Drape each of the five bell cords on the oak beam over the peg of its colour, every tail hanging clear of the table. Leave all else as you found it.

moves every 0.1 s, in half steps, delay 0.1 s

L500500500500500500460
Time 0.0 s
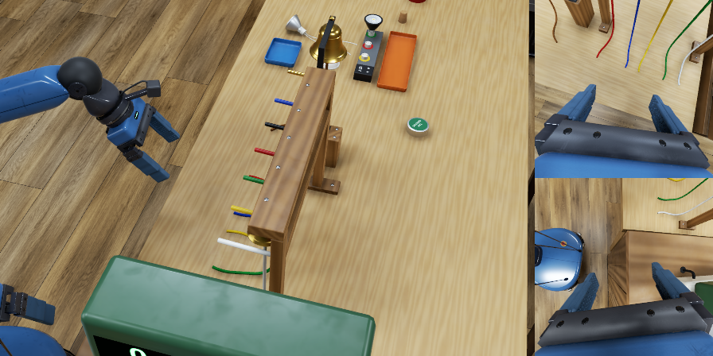C547 R414724390534588532594467489094e318697380 L460732483559581497489504401094e347698478

L513496498500502500460
L537490497499502498460
L560484495497504497500
L577480494495506496460
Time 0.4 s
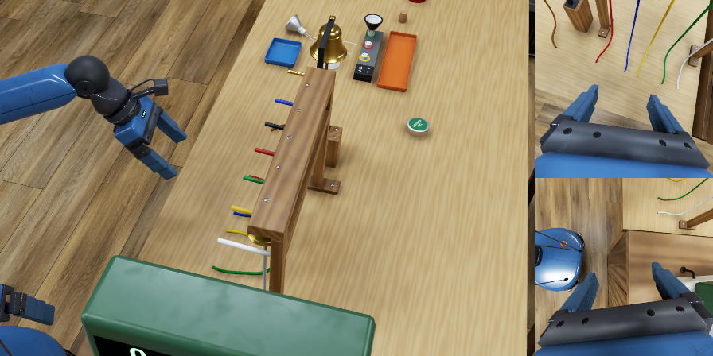C547 R413724390534588532594467489094e318697380 L468730483560580495487503401072e355698479

L585478495495506494465
L586478493495508494500
L577478494497506497500
L562480496497504497500
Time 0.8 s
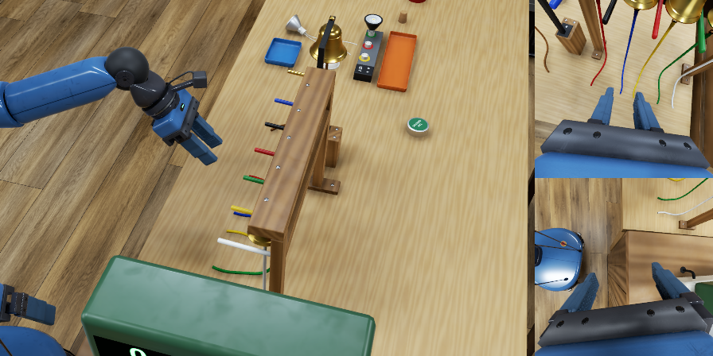C547 R414724390534588532594467489094e318697380 L487726482562578489482501402037e372695480

L537486497
L513494500499502498500
hold
hold
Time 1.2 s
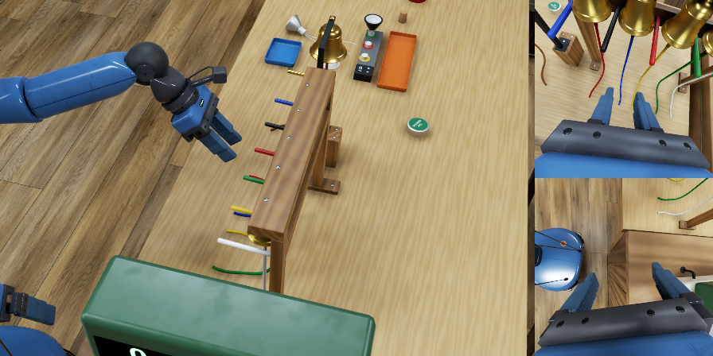C547 R414724390534588532594467489094e318697380 L492724481563577487480500402037e376694481

L500498500
R500504500 L500504500
R500518500e500518500 L500520500e500518500
R500536500e500536500 L500536500e500536500
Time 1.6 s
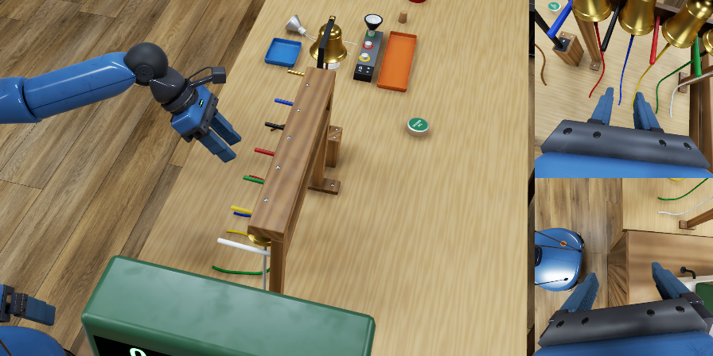C547 R414726390534588532594467489094e318698380 L492726481563577487480500402037e376696481

R500544500e500544500 L500544500e500544500
R500544500e500542500 L500542500e500542500
R500536500e500540500 L500536500e500540500
R498522499e502530501 L500522500e502530501
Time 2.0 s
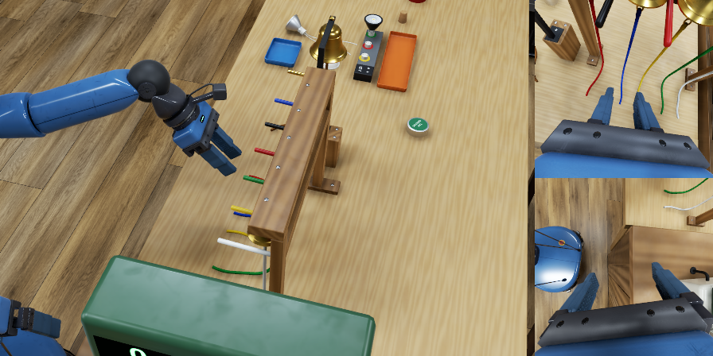C547 R414736390534588532594467489094e318708380 L492736481563577487480500402037e376705481

hold
hold
hold
hold
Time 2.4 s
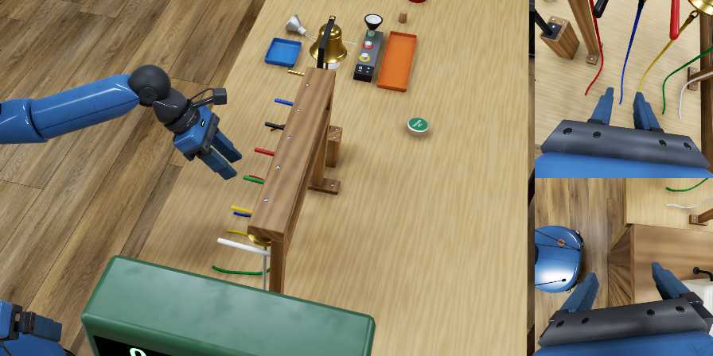C547 R413737390534588532594467489094e318709380 L492736481563576487480500402037e377707481

L506520500500498500500
L515544498501494502500
L524566497501492504500
L530578497501492504500
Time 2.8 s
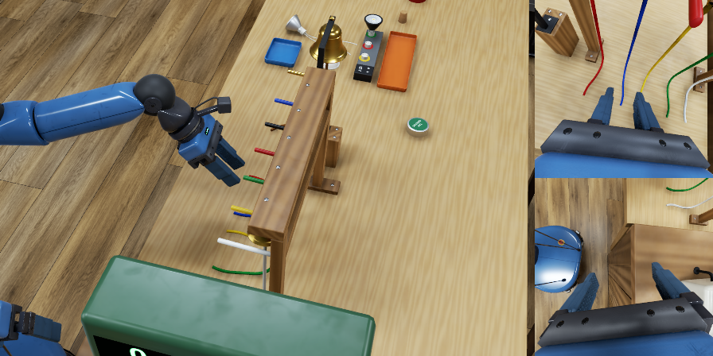C547 R413737390534588532594467489094e318709380 L495745481562578490484500401037e379706481

L535578496501492502500
L537568495499494502500
L538554491
L539540489500500500500
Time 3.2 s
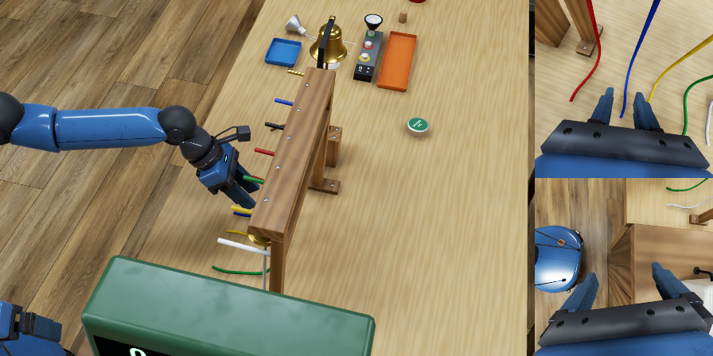C547 R413737390534588532594467489094e318709380 L502759480561579492488500401037e386704480

L537530488
L530522490
L516512495
L505502497500502500500
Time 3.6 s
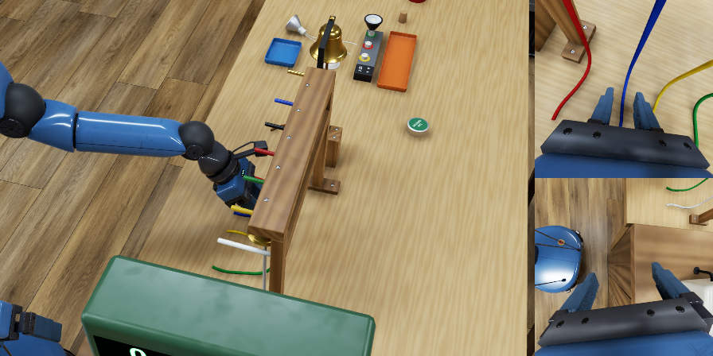C547 R414737390534588532594467489094e318709380 L510766478561579492488500401037e397698480

hold
hold
hold
L500504500
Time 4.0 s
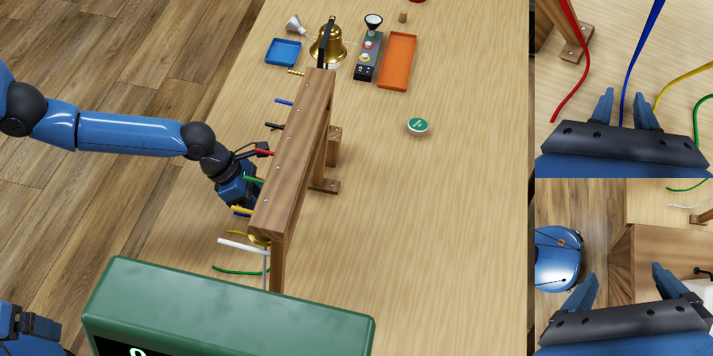C547 R413737390534588532594467489094e318709380 L510766478561579492487500401037e397698480

L502508501501500498500
L502508501
L500508500
L498508499
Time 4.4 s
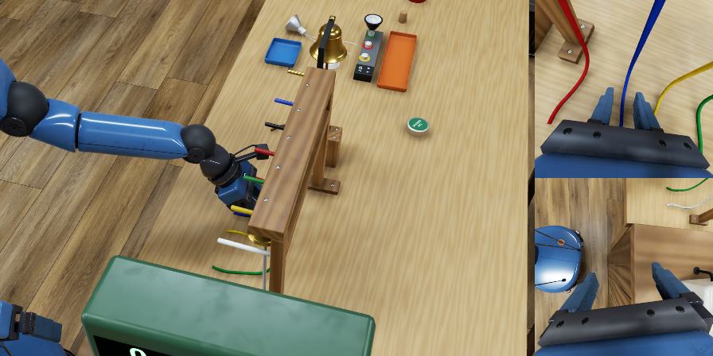C547 R414737390534588532594467489094e318709380 L510768478561578492487500401037e398698480

L500508500
L500512500
L500500500
hold
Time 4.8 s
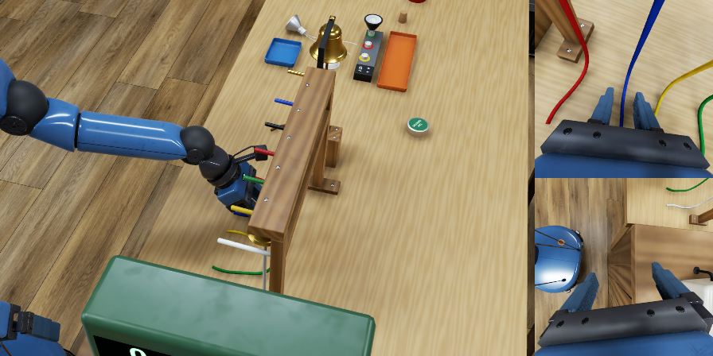C547 R413736390534588532594467489094e318709380 L510768478562578492487500401036e398697480

hold
hold
hold
hold
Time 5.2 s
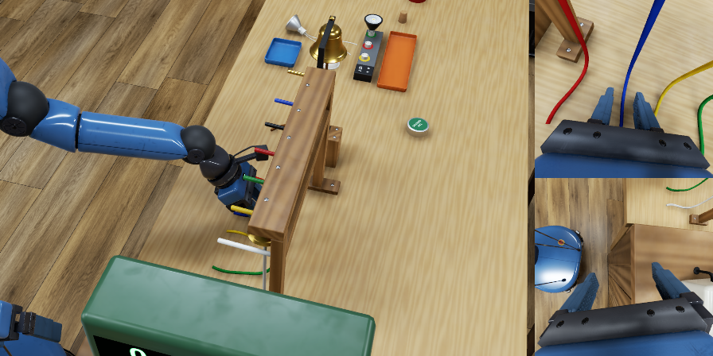C547 R413737390534588532594467489094e318709380 L510768478561578492487500401037e398698480

L500500500500500500464
hold
hold
hold
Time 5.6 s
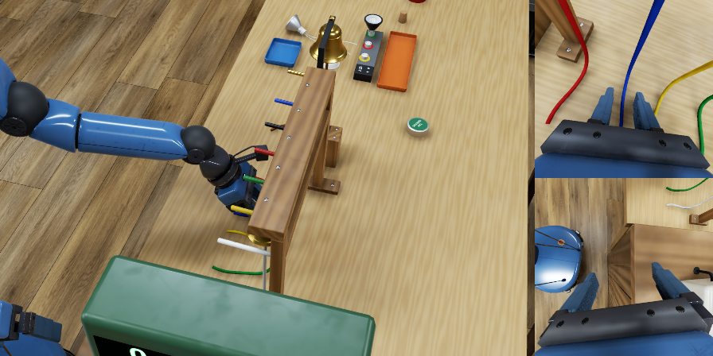C547 R413737390534588532594467489094e318709380 L510768478561578492487500401037e398698480

hold
hold
hold
hold
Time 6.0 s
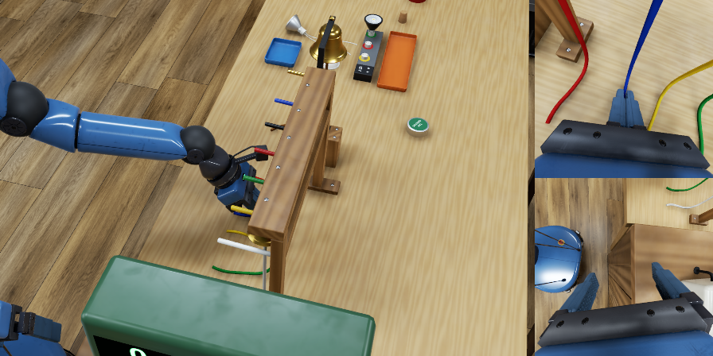C547 R413737390534588532594467489094e318709380 L510768478561579492487500401004e398698480

hold
hold
L486488510500502500500
L471472520500506500500
L457452531499508502500
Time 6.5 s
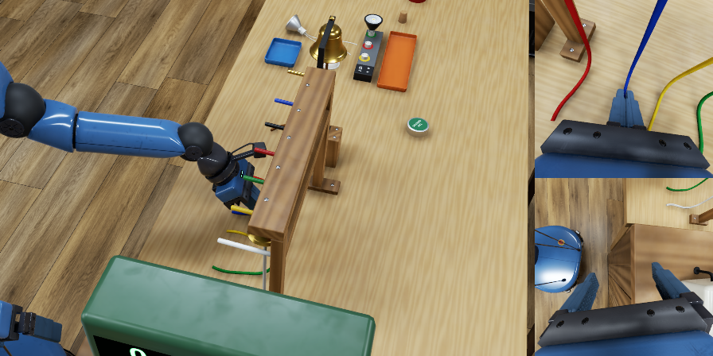C547 R414737390534588532594468489094e318709380 L507765480561579491485500401004e393700481

L455434538501508502500
L473420542501506502500
L495414542
L509412540499500504500
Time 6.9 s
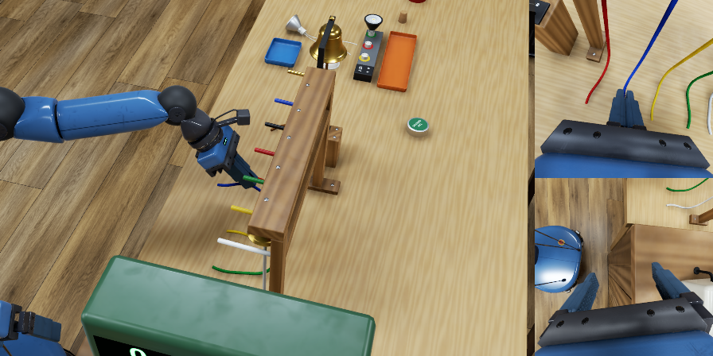C547 R413737390534588532594467489094e318709380 L500751488560579489481501402004e386703483

L512412541501498504500
L515408540
L517406534501498502500
L522404524
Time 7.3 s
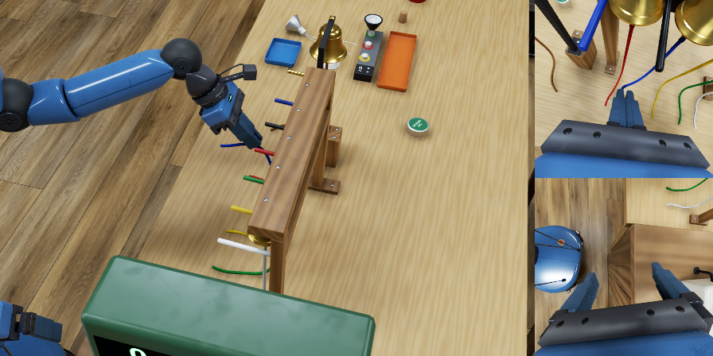C547 R414737390534588532594467489094e318709380 L504728497558581490482501402004e393700487

L528406513499498502500
L535410502501500504500
L541416502
L546440520
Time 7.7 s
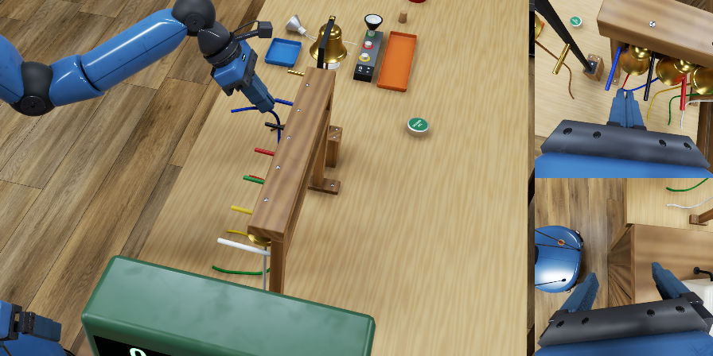C547 R413737390534588532594467489094e318709380 L511708499556582490482500402004e406691490

L543468543
L532492560
L520512565
L509538547
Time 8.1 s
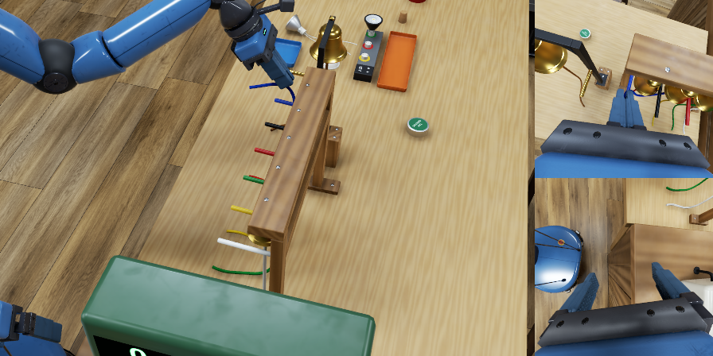C547 R414737390534588532594467489094e318709380 L518706511556582490482500402004e413684496

L502558521
L505564506501498498500
L509562499499498496500
L514554496498500493500
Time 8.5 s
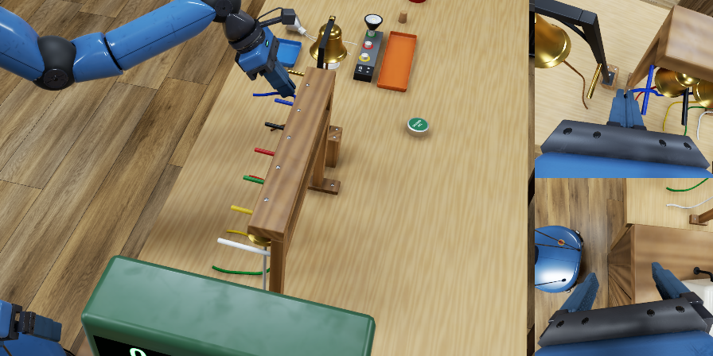C547 R413737390534588532594467489094e318709380 L520719513557581490483500402004e411686496

L514542496499500491500
L509524499
hold
hold
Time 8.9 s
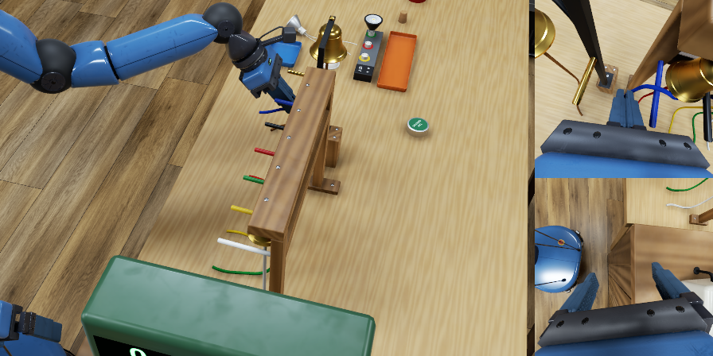C547 R414737390534588532594467489094e318709380 L522725513560579489482500402004e410687496

hold
hold
hold
L500500500500500500511
hold
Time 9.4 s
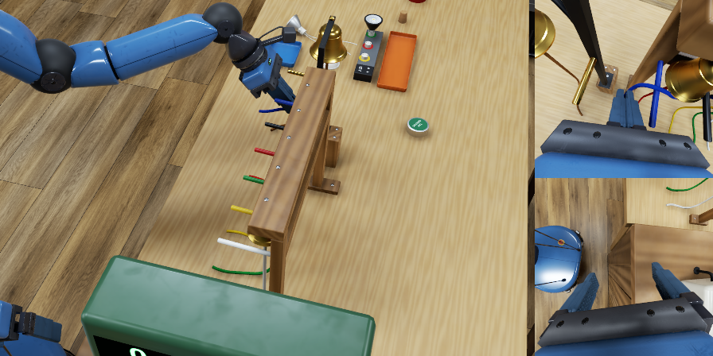C547 R413737390534588532594467489094e318709380 L522725513560579489483500402004e410687496

hold
hold
hold
hold
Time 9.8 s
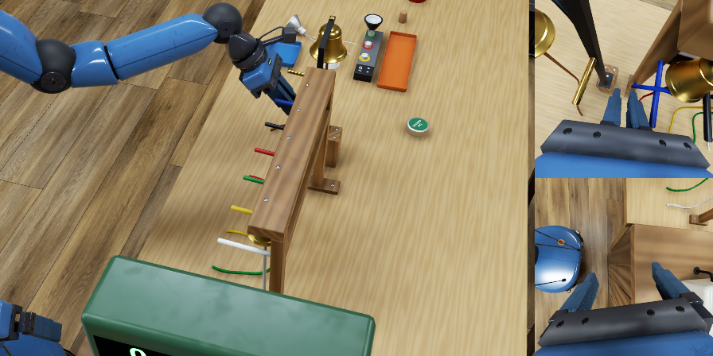C547 R413737390534588532594467489094e318709380 L522725513560579489482500402015e410687496

L491500503
L472502508
L452508514501500498500
L433514519499502498500
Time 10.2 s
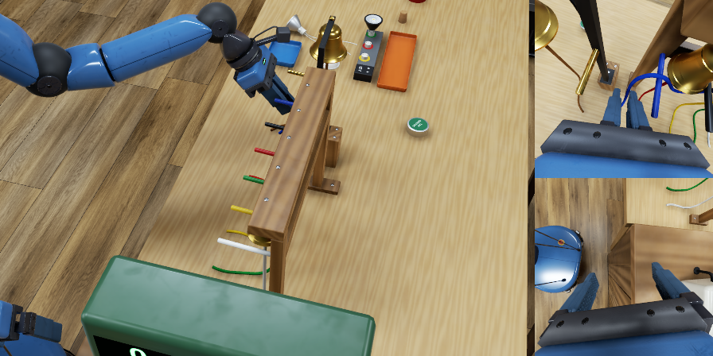C547 R414737390534588532594467489094e318709380 L518726514561579490483500402015e408689496

L434530509499502498521
L453552490
L473570471
L491578460
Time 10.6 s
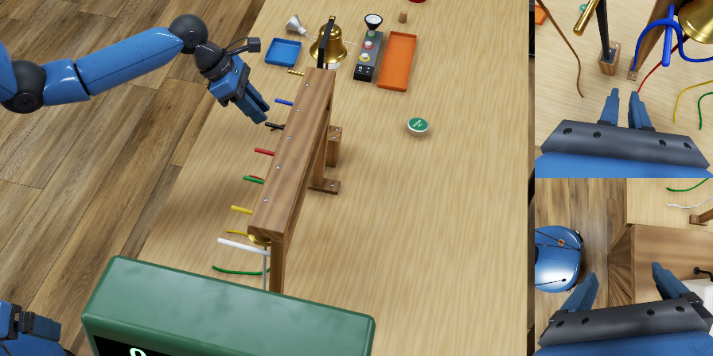C547 R413737390534588532594467489094e318709380 L506735514562578489482500402028e396697494

L501578456499500502500
L501576456
L499564462
L498550472502500501500
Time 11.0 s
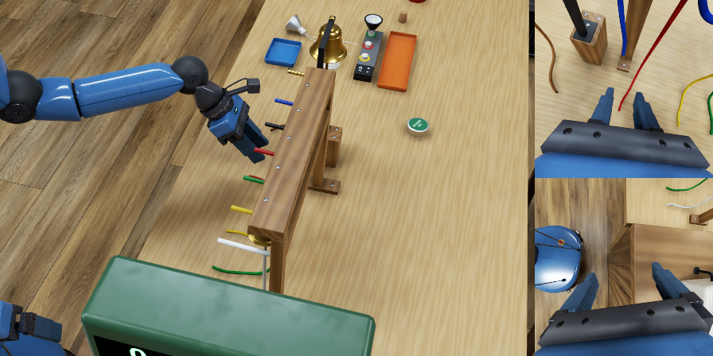C547 R414737390534588532594467489094e318709380 L506752504561579488482500402036e393699490

L500532481
hold
hold
hold
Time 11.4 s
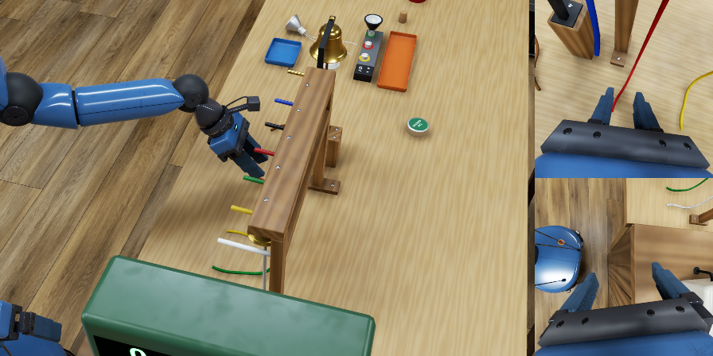C547 R413737390534588532594467489094e318709380 L506758501561579489482501402036e393700489

hold
hold
L509508497500502500500
L521520492500508500500
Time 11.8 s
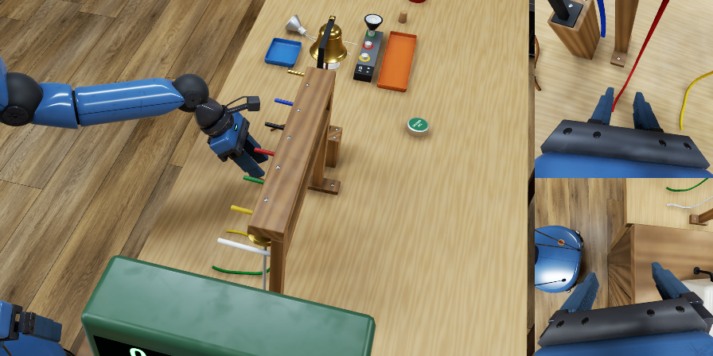C547 R413737390534588532594467489094e318709380 L506759501561579489481501402036e394699489

L532526491498512501500
L535528490498512501500
L530526490500510500500
L523522492500508500500
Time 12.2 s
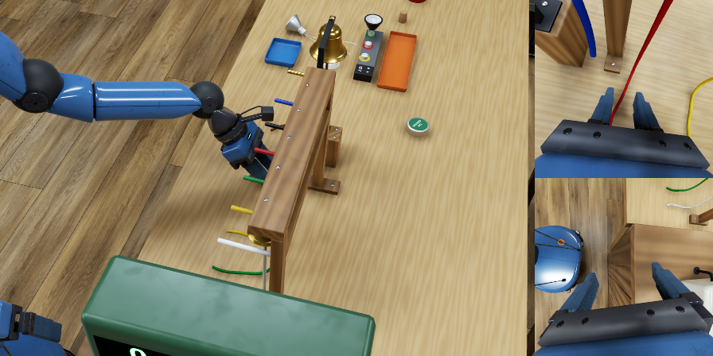C547 R414737390534588532594467489094e318709380 L513764499559579483473499404036e403694491

L514514496
L507508498500502500488
L502508499
L502506501
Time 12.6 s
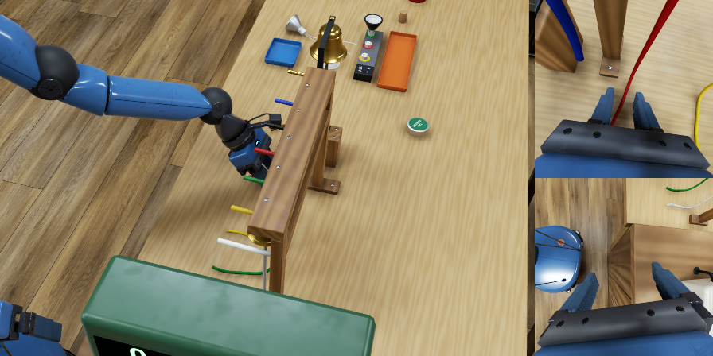C547 R413737390534588532594467489094e318709380 L516767498559579481470499405036e411687492

hold
hold
L500498500500500500476
hold
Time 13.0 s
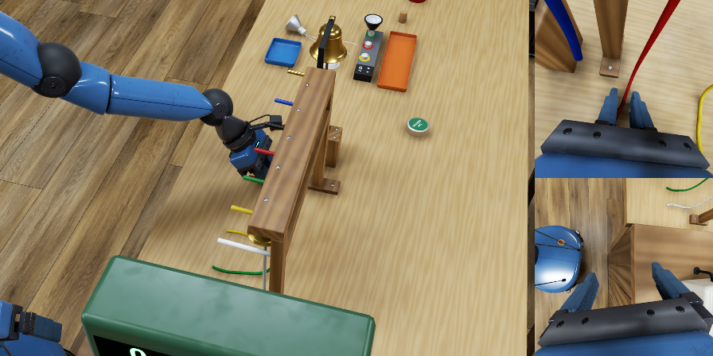C547 R414737390534588532594467489094e318709380 L516768498558579481470499404017e412686493

hold
hold
hold
hold
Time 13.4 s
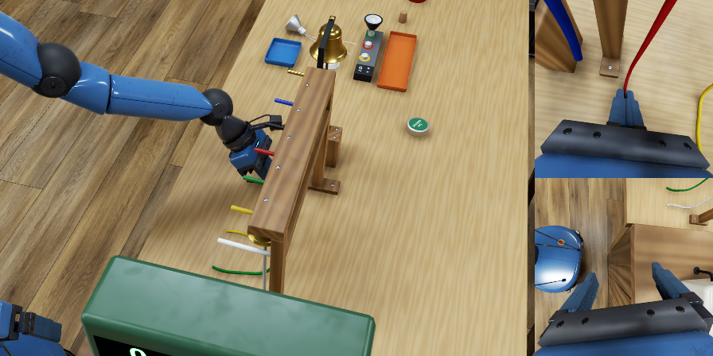C547 R413737390534588532594467489094e318709380 L516768498558579481470499404004e412686493

L483488501500496500500
L464474501501490498500
L451462497502486499500
L447448494502486501500
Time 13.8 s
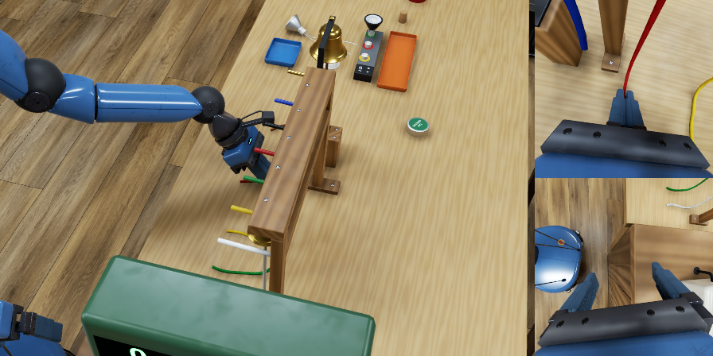C547 R414737390534588532594468489094e318709380 L510763498560579486477500403004e399696489

L452434485500490500500
L467422471499496502500
L479414460
L484412457501500502500
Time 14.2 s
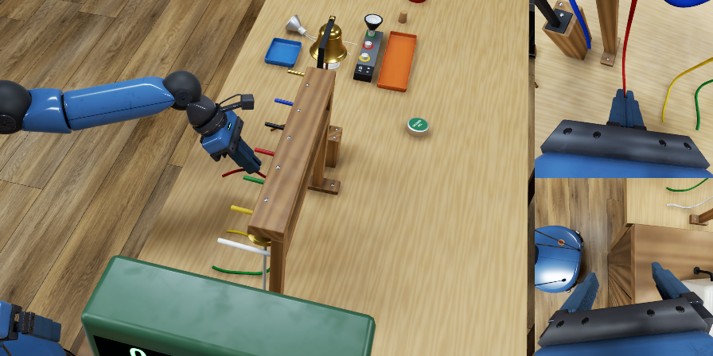C547 R413737390534588532594467489094e318709380 L501746493560579489481500402004e388703485

L484412457501502504500
L490408459
L499406462499502502500
L510404467499502502500
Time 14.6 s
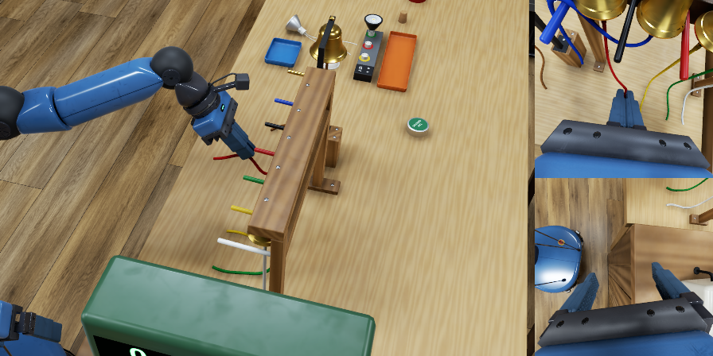C547 R413737390534588532594467489094e318709380 L499726484558580489480500402004e389702482

L521406473501502504500
L530410476
L530426465499502502500
L520452448
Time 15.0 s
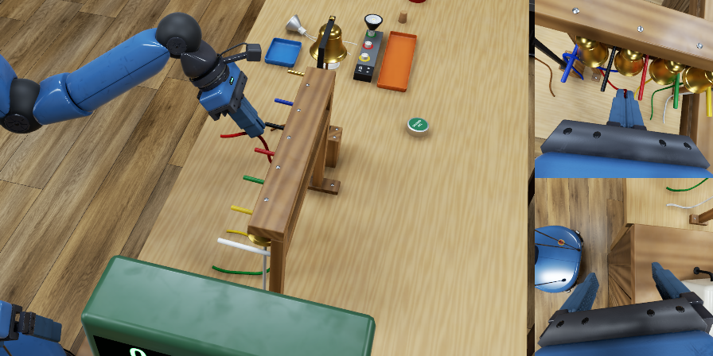C547 R413737390534588532594467489094e318709380 L504709479557582488479500402004e398697481

L505480435500502500500
L488500431500504500500
L481524446
L484550470500502500500
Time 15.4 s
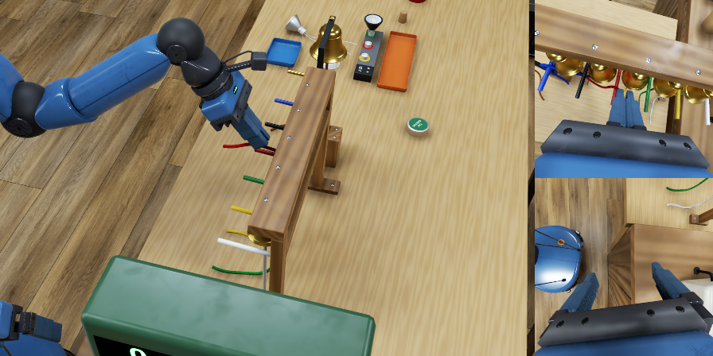C547 R413737390534588532594467489094e318709380 L504707464556582487477500403004e401696475

L495564488499502498500
L506564495
L511558497497500495500
L514550496499500491500
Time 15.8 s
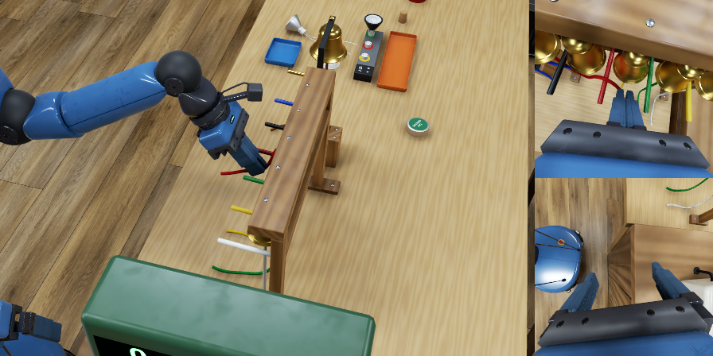C547 R413737390534588532594467489094e318709380 L504719462557581486476500403004e396699475

L511534497
L505514497
hold
hold
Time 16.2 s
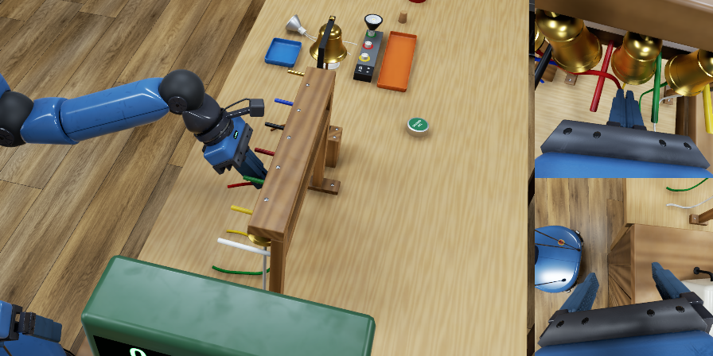C547 R413737390534588532594467489094e318709380 L506726461560579486476500403004e394700475

hold
hold
L500498500500500500511
hold
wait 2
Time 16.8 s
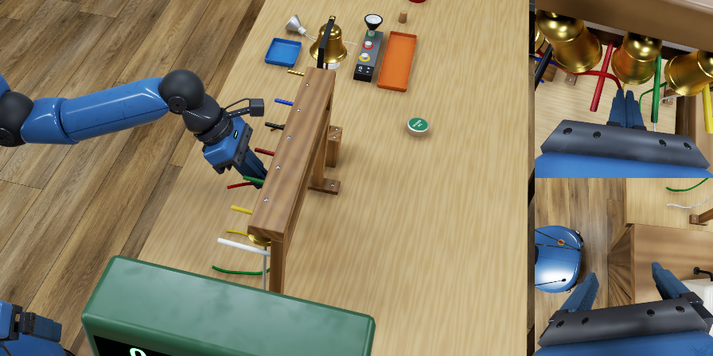C547 R413737390534588532594467489094e318709380 L506725461560579486476500403004e394700475

hold
hold
L495500503
L477504508499500498500
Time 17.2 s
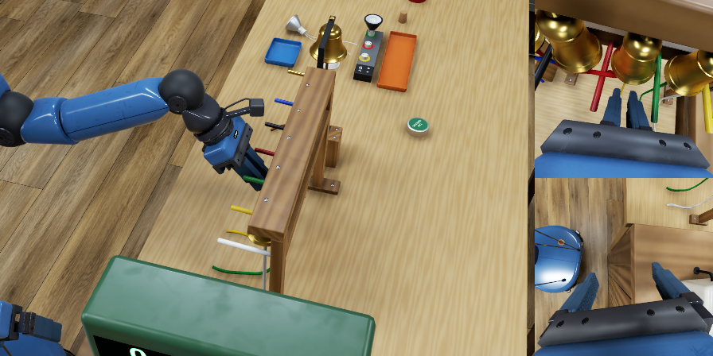C547 R413737390534588532594467489094e318709380 L506725461560579486476500403015e394700475

L456510514499500498521
L435520520499500498500
L430536523
L458564514
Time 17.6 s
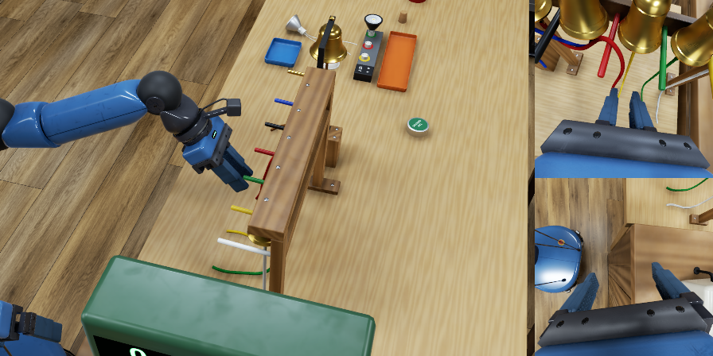C547 R414737390534588532594467489094e318709380 L495729465561578485476500403031e385704477

L492586506
L511596499499498502500
L516594496
L515576498
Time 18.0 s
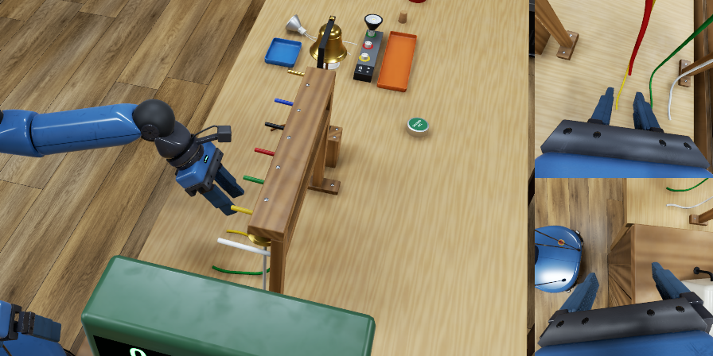C547 R414737390534588532594467489094e318709380 L494750466560578485477499403036e378706477

L509552499502500501500
L502524501
L500504500
hold
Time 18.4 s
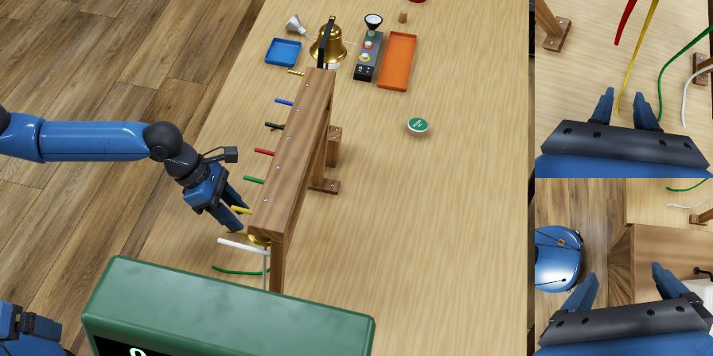C547 R413737390534588532594467489094e318709380 L495758466560578486477500403036e380706477

hold
hold
L511510497500504500500
L521520494500506500500
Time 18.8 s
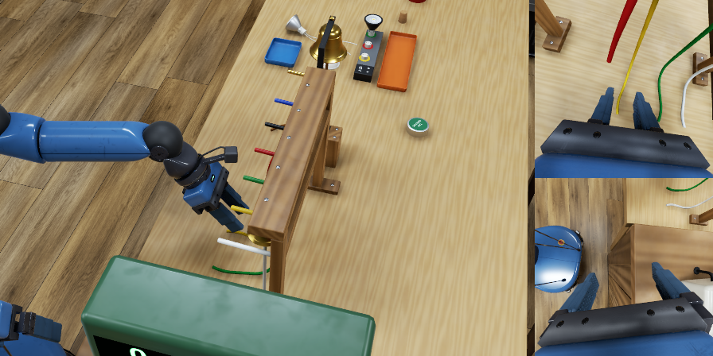C547 R413737390534588532594467489094e318709380 L495758465560579486477500403036e380706477

L530526490500506500500
L535528490500506500500
L530526490499506502500
L523522492499506502500
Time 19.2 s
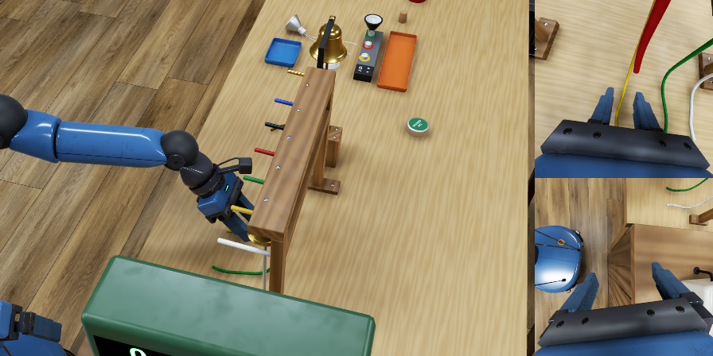C547 R414737390534588532594467489094e318709380 L503765463559579482471500404036e390702477

L516514495
L507510498500500500488
L502508499
L500506500
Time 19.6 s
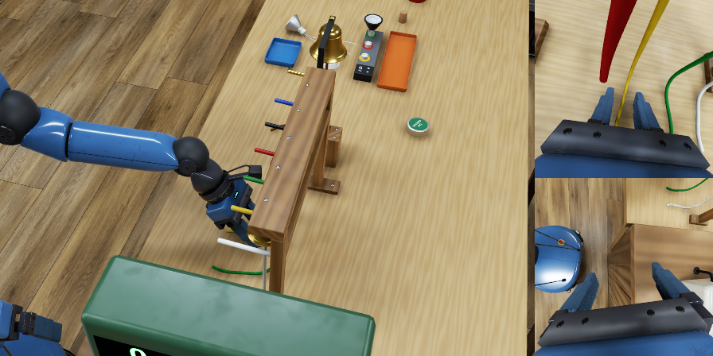C547 R413737390534588532594467489094e318709380 L506768462558579482470500405031e394700477

hold
L500500500
L500500500501500498476
hold
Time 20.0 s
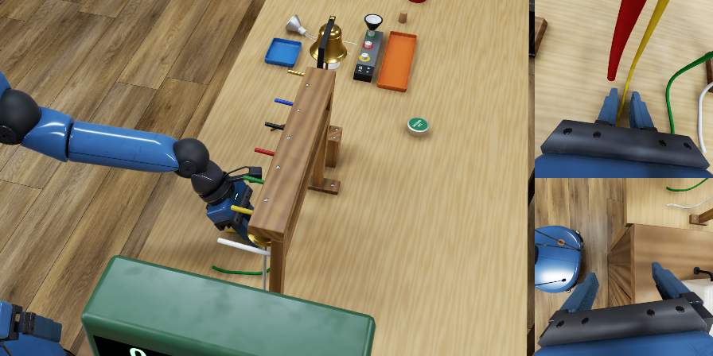C547 R413737390534588532594467489094e318709380 L506768462559579482470500405017e394700477

hold
hold
hold
hold
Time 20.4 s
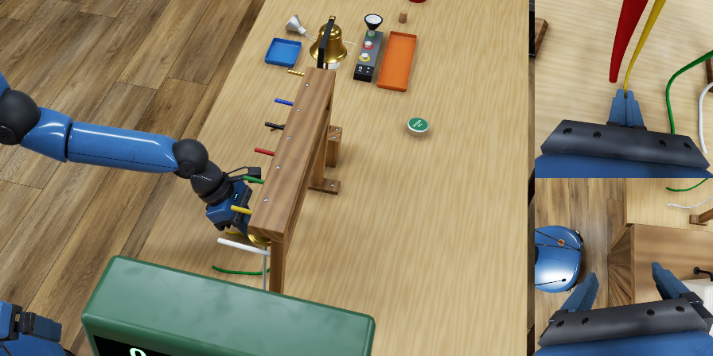C547 R413737390534588532594467489094e318709380 L506768462559579482470500405005e394700476

L483486501499498502500
L462472501499496502500
L446452498500494500500
L441434494500494500500
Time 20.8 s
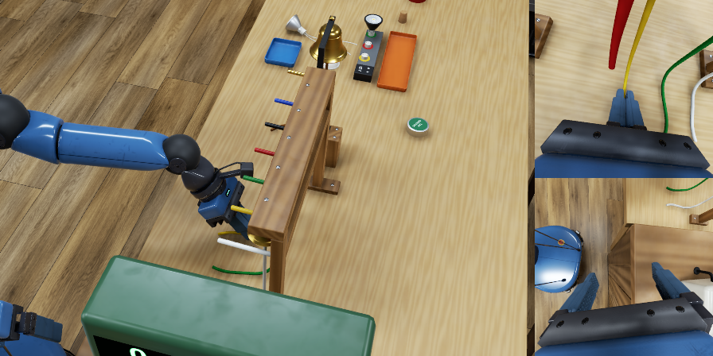C547 R414737390534588532594468489094e318709380 L500764462559579483472500404004e389702477

L453422482499498502500
L473414466501504502500
L483410459501508502500
L486412458501508504500
